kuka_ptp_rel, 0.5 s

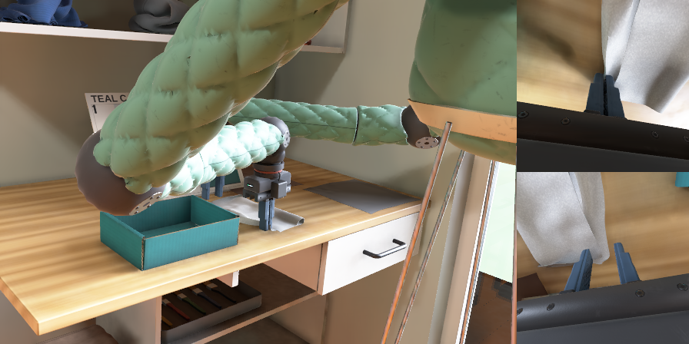R joints 37 31 -50 87 46 -92 -136, 790 -203 839, 0 0 -100, 9 100 0, 32. L joints 44 10 -80 90 45 -87 73, 602 -194 813, 0 -5 -100, -5 -100 5, 2. Torso joints 885. Base. Camera -83 670 1221, 62 -74 -25, -75 -65 7

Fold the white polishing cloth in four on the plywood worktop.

R: PTP_REL {A1 1.41, A2 -0.29, A3 0.31, A4 -2.14, A5 0.71, A6 0.10, A7 -1.54}
R: GRIP(35.1)
L: GRIP(0.0)
